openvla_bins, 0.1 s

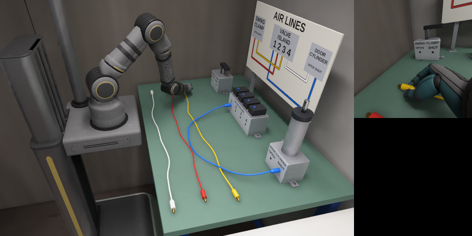R 37 -153 1335, -16 8 98, 98 -12 17, 4, tips 14 27 105, 13 49 105, 6 37 58. Base. Camera 655, 0 -82 -58

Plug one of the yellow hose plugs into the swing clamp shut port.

128 126 126 128 128 128 0 128 130 127 129 126 127 128 128 127 128 128 128
